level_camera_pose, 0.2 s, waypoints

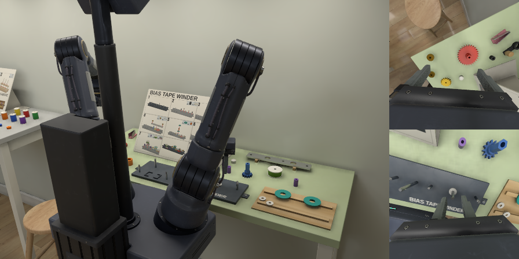R 76 586 1076, 0 100 0, 99 0 -15, 33. L -431 511 1434, 0 100 0, 86 0 52, 110. Base. Camera 663, -1 37 93, 100 2 0
R519646519500600500599500485033 L392628609500600500586500552110 B500500500

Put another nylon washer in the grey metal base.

R526642515500600500599500485040
